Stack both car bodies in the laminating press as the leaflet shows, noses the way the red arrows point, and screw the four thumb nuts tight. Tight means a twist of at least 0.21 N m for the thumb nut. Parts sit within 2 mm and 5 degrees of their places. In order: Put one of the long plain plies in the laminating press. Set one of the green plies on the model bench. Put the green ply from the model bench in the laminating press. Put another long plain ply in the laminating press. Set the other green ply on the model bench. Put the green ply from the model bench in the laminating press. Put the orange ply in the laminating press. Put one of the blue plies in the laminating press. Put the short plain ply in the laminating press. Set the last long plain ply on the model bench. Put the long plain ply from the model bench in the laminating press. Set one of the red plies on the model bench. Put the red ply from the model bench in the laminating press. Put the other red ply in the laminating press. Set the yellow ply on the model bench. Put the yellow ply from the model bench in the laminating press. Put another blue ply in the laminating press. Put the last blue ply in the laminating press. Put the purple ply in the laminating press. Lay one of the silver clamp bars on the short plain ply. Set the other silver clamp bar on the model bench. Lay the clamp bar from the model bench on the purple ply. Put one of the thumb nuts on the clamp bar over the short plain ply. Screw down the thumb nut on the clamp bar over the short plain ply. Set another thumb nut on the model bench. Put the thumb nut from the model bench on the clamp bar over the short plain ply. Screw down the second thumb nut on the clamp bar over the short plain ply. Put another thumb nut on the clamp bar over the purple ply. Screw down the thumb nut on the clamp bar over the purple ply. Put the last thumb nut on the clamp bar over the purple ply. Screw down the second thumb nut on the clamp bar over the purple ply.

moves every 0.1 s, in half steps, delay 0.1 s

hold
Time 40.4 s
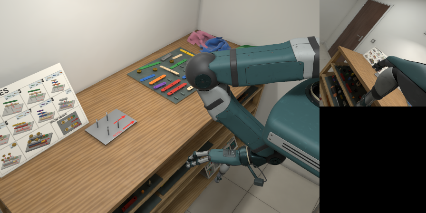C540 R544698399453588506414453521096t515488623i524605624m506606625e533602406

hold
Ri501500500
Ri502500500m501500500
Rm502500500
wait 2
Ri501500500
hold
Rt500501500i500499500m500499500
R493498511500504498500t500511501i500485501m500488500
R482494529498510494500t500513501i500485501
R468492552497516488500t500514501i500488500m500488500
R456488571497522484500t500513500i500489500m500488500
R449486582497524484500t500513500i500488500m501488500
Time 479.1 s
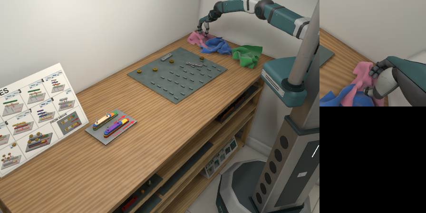C540 R582709696504600502449500586034t515522624i524571625m506571625e635631596

R528500522
hold
hold
R501500502
hold
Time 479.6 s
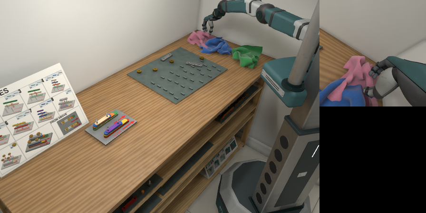C540 R588709701505600502452500588034t515522624i524571625m506571625e638636598

hold
hold
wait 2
R498500501
hold
R500500500
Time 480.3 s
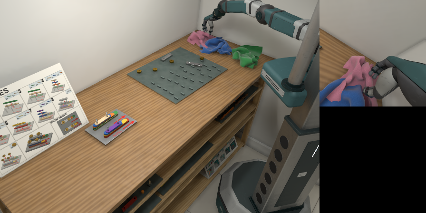C540 R588709701505600502452500588034t515522624i524571625m506571625e638638598

hold
hold
B500500503
B500500510
R500500500 B500500521
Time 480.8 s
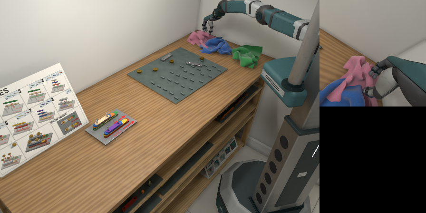C540 R588709701505600502452500588034t515522624i524571625m506571625e638638598

R497500499 B500500533
B500500545
R497500499 B500500554
R499500498 B500500562
B500500569
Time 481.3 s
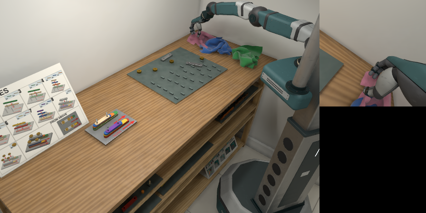C540 R558709685504600503439500580034t515522624i524571625m506571625e623638589

R499498498 B500500575
B500500579
B500500582
R500500500 B500500582
B500500581
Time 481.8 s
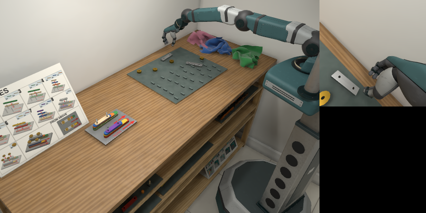C540 R513709644503600504420500559034t515522624i524571625m506571625e601638570

B500500579
B500500574
B500500568
B500500560
R501500502 B500500551
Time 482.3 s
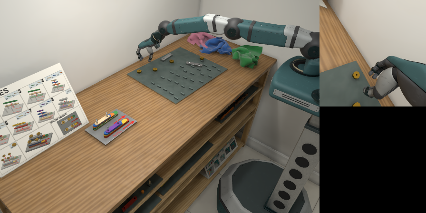C540 R482709595502600505407500536034t515522624i524571625m506571625e587638548

B500500541
B500500531
R499500502 B500500520
hold
R501500503
